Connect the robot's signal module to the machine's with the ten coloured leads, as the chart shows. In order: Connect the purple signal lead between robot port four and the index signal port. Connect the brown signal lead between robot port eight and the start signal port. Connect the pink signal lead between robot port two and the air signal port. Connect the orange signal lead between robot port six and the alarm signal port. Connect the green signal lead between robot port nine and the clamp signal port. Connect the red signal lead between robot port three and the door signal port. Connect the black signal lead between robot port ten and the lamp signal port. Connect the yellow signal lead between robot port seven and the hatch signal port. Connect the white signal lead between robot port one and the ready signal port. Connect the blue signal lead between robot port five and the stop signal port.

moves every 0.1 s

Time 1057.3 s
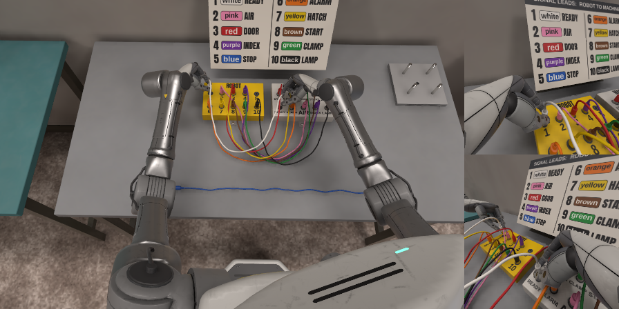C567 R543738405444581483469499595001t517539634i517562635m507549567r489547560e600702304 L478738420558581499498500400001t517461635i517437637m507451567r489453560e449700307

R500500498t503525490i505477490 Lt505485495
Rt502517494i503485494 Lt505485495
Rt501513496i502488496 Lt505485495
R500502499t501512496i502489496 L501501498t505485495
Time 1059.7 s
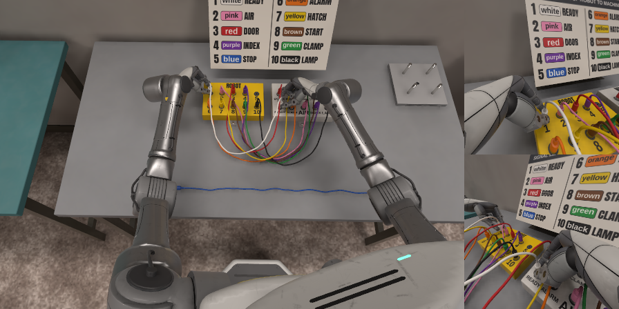C567 R543743405444581483469499595000t517540634i518563635m507549568r489547560e602701306 L478743420559581500498501400000t517460634i517437637m507451567r489453560e450700307

Rt503527489
Rt503527489
R500508498t503527488
Rt503527488
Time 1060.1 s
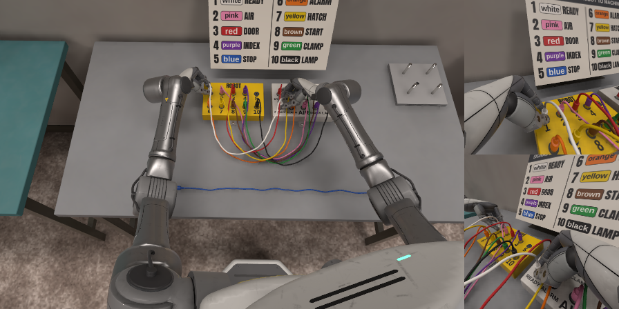C567 R544743405445581483469499595000t517540634i518562635m507549568r489547560e601701305 L478744420559581500498501400000t517460634i517437637m507451567r489453560e450700307

R500506498t503527488 L501505498
R500504498t503527489 L500503498
Rt503527489 L500502498
R500504498t503527488
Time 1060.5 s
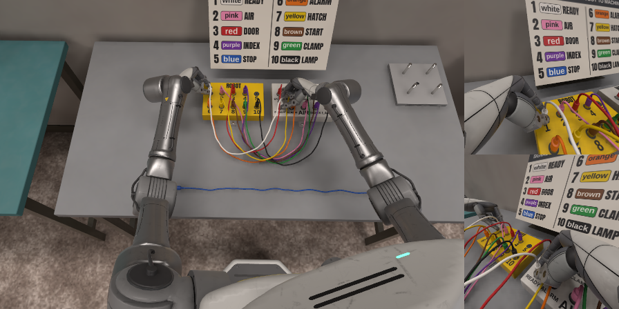C567 R544743405445581482469500595000t517539634i518562635m507549568r489547560e602701305 L478743420558581500498501400000t517460634i517437637m507451567r489453560e450700307

Rt503528488
Rt503528488
Rt503527489 Lt505475490i505528488
Rt502522492i503478491m500499502r500499502 Lt502489497i502512496
Rt500508497i501492497m500496505r500497506 Lt500501500i499500500
Rt499496500i500504500m500499510r500498506 Li499500500
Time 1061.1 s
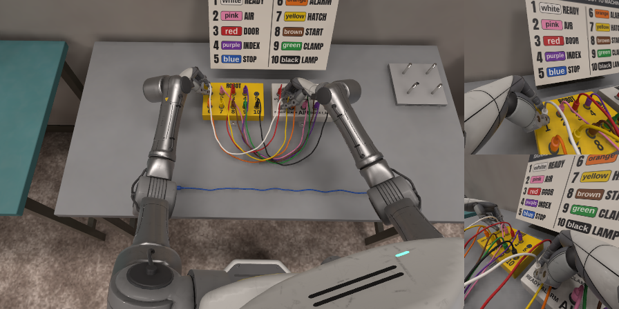C567 R543743405445582482469500595000t517539634i517563635m507546571r489544564e602701305 L478744420558581499498500400002t517462634i516435637m507451567r489453560e450701307

Rt499493500i499506500m500500506r500497508 Lt500501500i500500499
Rt499493500i499506500m500500505r500499508 Lt500501500i500500499
Rt499494500m500501505r500500507 Lt500502500i500499500
Ri500501500m500501505 Lt499506499i499494499m500500502r500501502
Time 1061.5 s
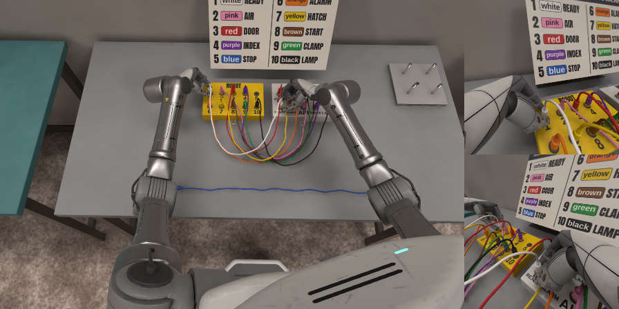C567 R543744405445582482469500595010t516532634i516569635m507546578r490543572e602702305 L478744420558581499498500400004t516463634i517434637m507451567r489453560e450701307

Rm500501505r499501503 Lt499506500m500501505r500503506
Rt500499501 Lt500503500m500503506r500503507
Rm499501502 Li500500499m500501507r500502507
Rt500501500 Li500502500r500501505
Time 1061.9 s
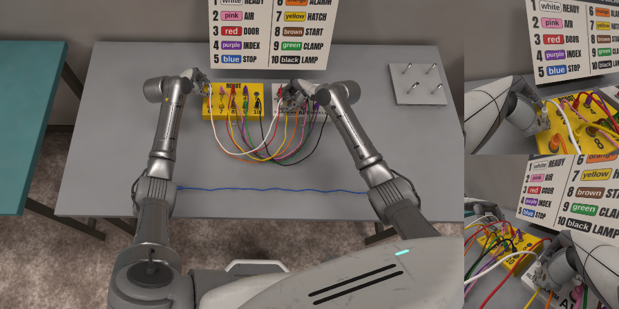C567 R544744405445582482469500595012t515530635i517569635m506547582r489543574e602702305 L478744420558581499498500400010t516468634i516429635m507454575r489457568e450701307

Rt500501500r500500499 Lm500499505
Rt500502500 Li500502500m500500502r500500502
Rm500500499 Lm500500502
R503494499t500502500r500501498 L499495499m500500502
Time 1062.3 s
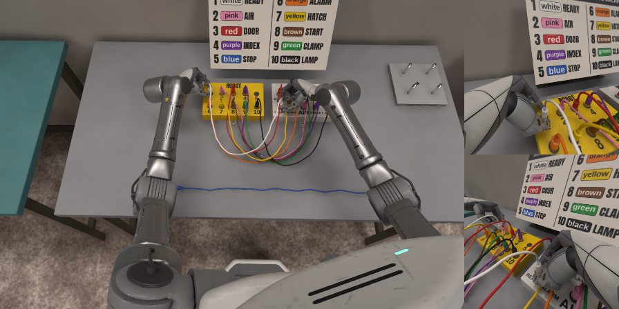C567 R543744405445582482469500595010t515532635i517569635m506547582r489543573e602702305 L478744420558581499498500400009t516468634i516431635m507453578r489457571e450701307

R505487499m501500499 L497489499
R509477499m501500499 L493479499
R512468499m500500499r501500500 L491472498
R516460498500501496500m500500499r501499500 L490468498500500503500
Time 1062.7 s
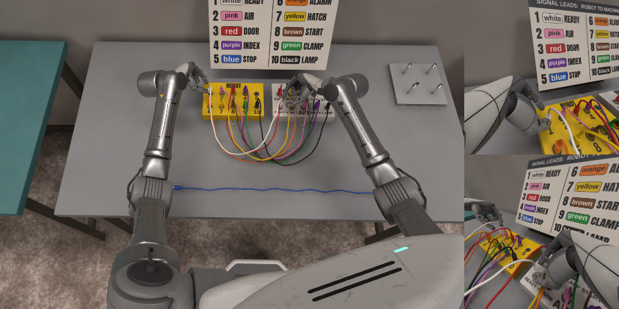C567 R547735405445582482470500595009t516533635i517569635m507547581r489544572e605701305 L475736420558581499499500400009t516468634i516431635m507453580r489457571e448700307

R518458496501503491500r500499500 L489467498500500506500
R523460488501504486500 L488463492500501511500
R530465478501505484500 L486461482500501515500
R535477467501505483500 L487469468500500518500
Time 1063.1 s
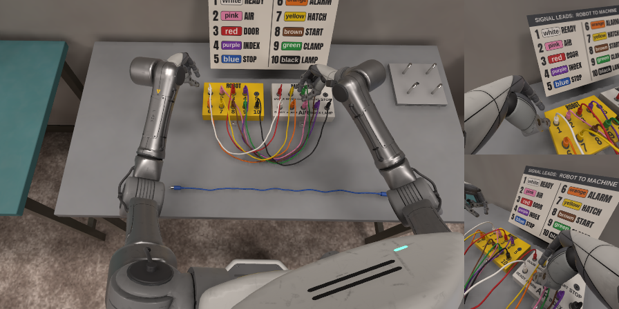C567 R558720399461591487477504597009t516533635i517569635m507547580r489543571e614699303 L468722415543590500498500400009t516468634i516431635m507453580r489457571e442699306

R537490459501505483500 L491481456500500518500
R538499456501505483500 L494493449500501518500
R537502456501505483500 L496500448499501518500
R537503457501505482500 L496503448499501518500
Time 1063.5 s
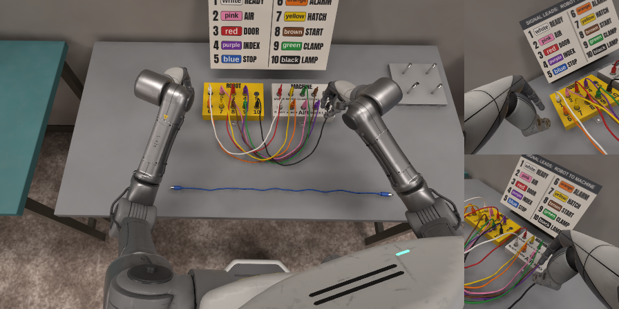C567 R572720384480598491485506599009t516533635i517569635m507547580r489543571e625703292 L465719398522598501499501400009t516468634i516431635m507453580r489457571e436706294

R537504457500505482500 L496505448499501518500
R537505457500505482500 L496506447499500519500
R537505456500506482500 L497507447499500519500
R536508456500506482500 L497510448499500518500
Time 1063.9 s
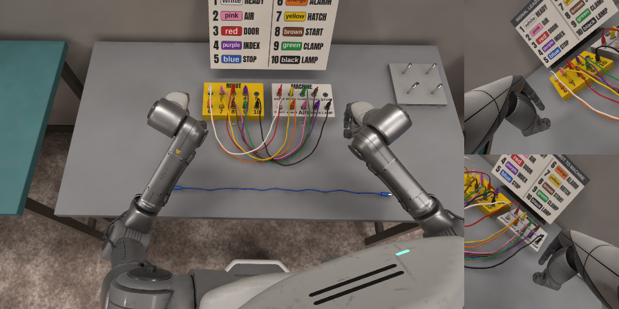C567 R590722365507600494496507600009t516533635i517569635m507547580r489543571e635705279 L462721374493600502499502400009t516468634i516431635m507453580r489457571e432711280

R535512457500506482500 L496514449498501518500
R535518459500505482500 L496520451498501519500
R534523460501505482500 L497525453499500519500
R533526460501505482500 L497528455499500518500
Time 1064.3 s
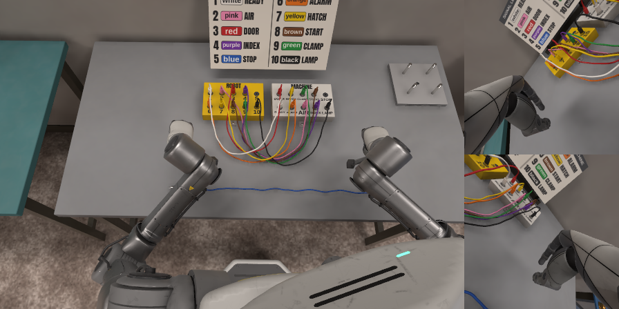C567 R605729349530595494505505600009t516533635i517569635m507547580r489543571e642705264 L459729355467595502498501400009t516468634i516431635m507453580r489457571e429715265

R532527461501506482500 L497528456499500517500
R530525464500506484500 L497525461499500516500
R526523469500505486500 L498521467499500514500e496501477
R522519474501504488500 L498517474499500511500
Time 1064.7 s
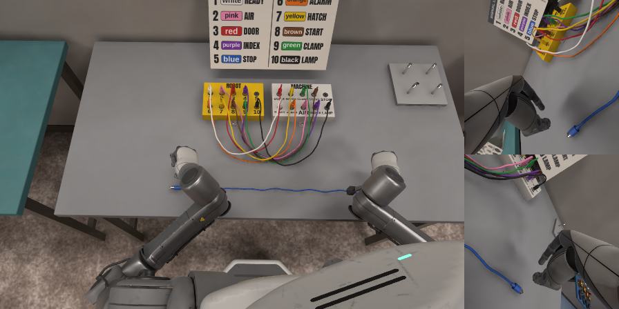C567 R618739335549587492513502599009t516533635i517569635m507547580r489543571e647705250 L457738340448586502498501400009t516468634i516431635m507453580r489457571e427716252

R517515479501503490500 L498514479499500508500
R512512484500502492500 L498511484499500506500
R509508488500501494500 L498508487500500504500
R507505492500501497500 L499505491500500502500
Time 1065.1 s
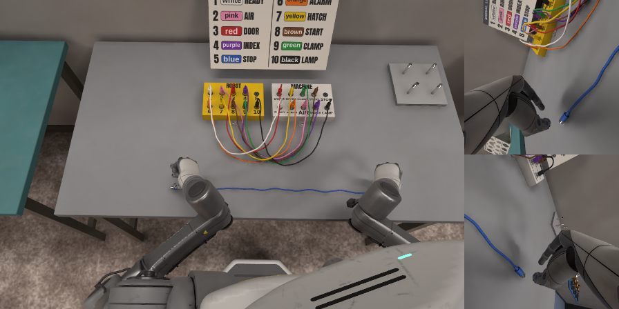C567 R623743329557581491516500599009t516533635i517569635m507547580r489543571e648704243 L456742334442581501498500400009t516468634i516431635m507453580r489457571e426716246

R505503494 L499503494
R502502496 L499502496
hold
hold
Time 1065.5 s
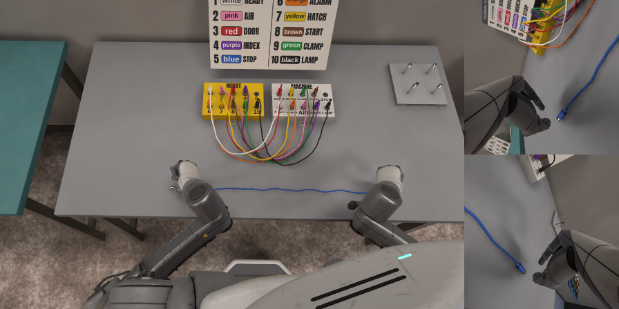C567 R624744328557581491516500599009t516533635i517569635m507547580r489543571e649704242 L456743333441581501498500400009t516468634i516431635m507453580r489457571e426716245

L500499500
hold
R500499499
hold
L499499499
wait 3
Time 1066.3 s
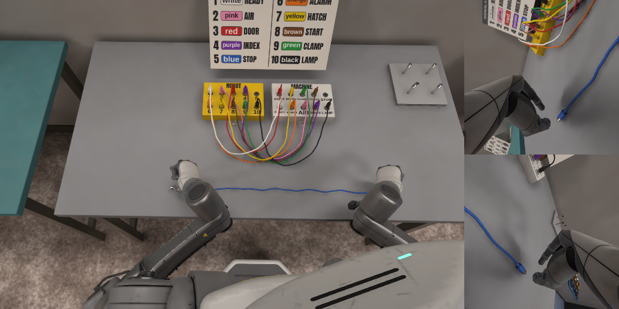C567 R624744328557581491516500599009t516533635i517569635m507547580r489543571e649704242 L456743333442581501498500400009t516468634i516431635m507453580r489457571e426716245

R498505499499499495500 L500506499500500505500
R496511499499498490500e494504510 L500513499500500511500
R496517500498497485500 L500519500500500515500
R496520500498496483500 L500522500500500517500
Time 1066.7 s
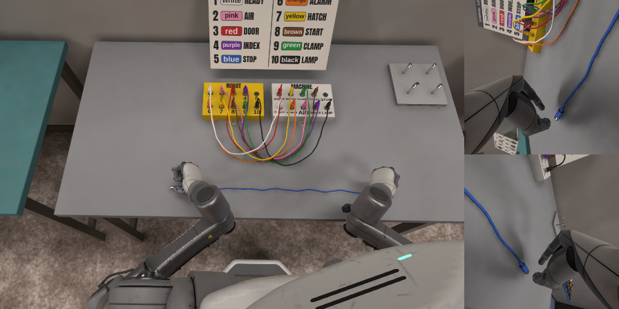C567 R623747328565576491515500599009t516533635i517569635m507547580r489543571e647705245 L455746333434575501498500400009t516468634i516431635m507453580r489457571e428717247

R496520499498496483500 L501521499500500517500
R497517498499497485500 L501518499501500515500e508503511
R498514499499498491500 L501515499501500509500
R499512499 L500512499
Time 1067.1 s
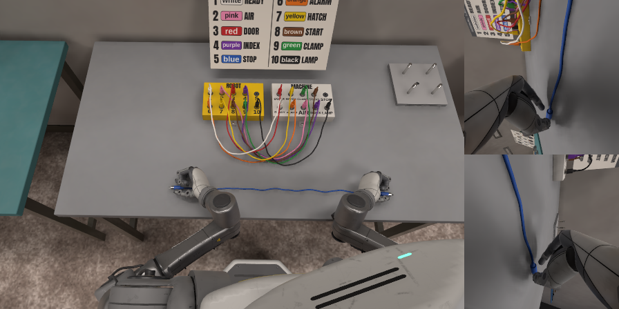C567 R623755328581558492510500600009t516533635i517569635m507547580r489543571e642708248 L455755333418558502498501400009t516468634i516431635m507453580r489457571e432718250

R500508499 L500508499
R500505499500500500500 L500505499
hold
L499502499
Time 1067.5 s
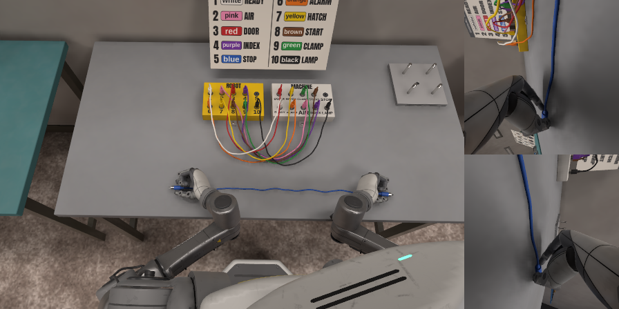C567 R623757328581558492509500600009t516533635i516569635m507547580r489543571e641709248 L455757333418557502498501400009t516467634i516431635m507453580r489457571e432718250

hold
hold
Rt501504500i500498501 Lt500497500i500503500
Rt501506500i500497501 Lt501495500i501505500
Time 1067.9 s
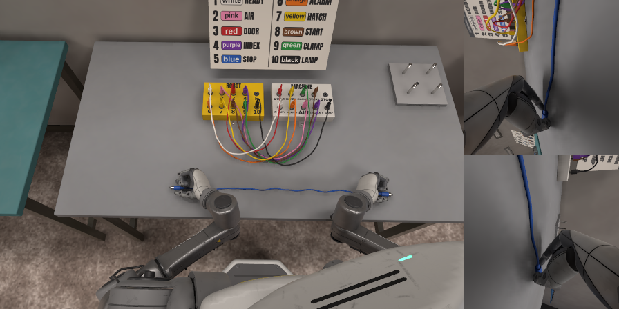C567 R623757328581558492509500600009t516533635i516568635m507547580r489543571e641709248 L455757333418557502498501400009t516468634i516431635m507453580r489457571e432718250

Ri500495500
Rt501507499i501493499 L499502499t501494500i501507500
R500502499t501508499i501492499 Lt501493500i501507500
Rt501508499 Lt501492499i501508499
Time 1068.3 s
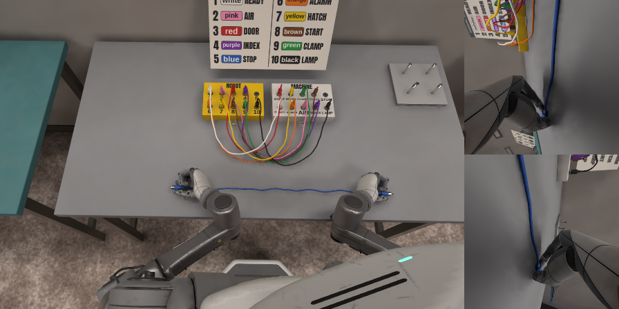C567 R623757328581558492509500600004t516536635i517564636m507547580r489543571e641709248 L455757333418557502498501400006t516466635i516434637m507453580r489457571e432718250

Rt501504499i501497499 Lt501491499i501510499
Rt501514495i502488495m500500498r500500498 Lt502490499
Rt503524491i504478491m500500496r500500497 Lt501490497i501509497
Rt504532486i505472487r500500497 Lt502480492i503519492m500500498r500500498
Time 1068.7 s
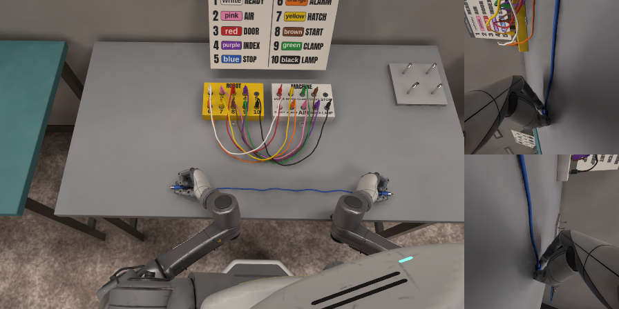C567 R623757328581557492509500600001t516537635i517562635m507548578r489543570e641709248 L455757333418557502498500400002t516464636i517438637m507453580r489457571e432718250

Rt503531487m500500497r500500497 Lt504470487i506528486m500500496r500500497
Rt503530487i505474488m500500497r500500497 Lt504468486i506531485r500500497
Rt503529488m500500497r500500497 Lt503469487m500500497r500500497
Rt503529488m500500497r500501497 Lt503469487m500500497r500500497
